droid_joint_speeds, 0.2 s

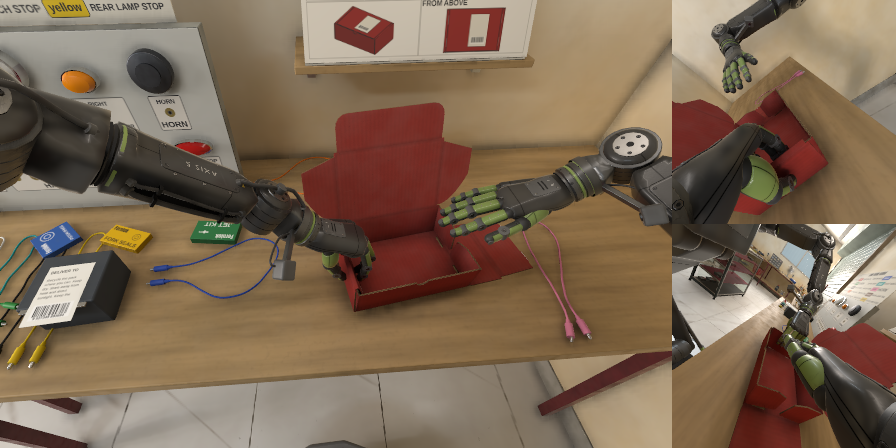R joints 41 65 -34 85 122 -87 -77, 426 -326 112, -1 27 -96, 3 96 27, 28, tips 55 104 74, 27 140 101, 5 154 101, -18 145 98, -40 123 85. L joints 109 9 -138 95 12 14 87, 427 -74 48, -1 -15 -99, -5 99 -15, 14, tips 15 -31 124, 24 -61 125, 6 -59 124, -10 -42 59, -21 -40 55. Torso joints 398. Base. Camera 102 -11 546, 67 -7 -74, -11 -99 0

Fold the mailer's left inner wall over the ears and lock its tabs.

[0.00, 0.00, 0.00, 0.00, 0.00, 0.00, 0.00, 0.70, 0.000, 0.000, 0.000, 0.000, 0.000, 0.000, 0.000, 0.000, 0.000, 0.000, 0.000, 0.000, 0.000, 0.000, 0.000, 0.03, -0.01, -0.01, 0.03, 0.02, -0.04, 0.03, 1.00, 0.010, -0.077, -0.034, -0.006, 0.039, -0.014, 0.001, 0.035, -0.022, 0.000, 0.000, 0.000, 0.000, 0.000, 0.000, 0.000, 0.000, 0.000, 0.00]
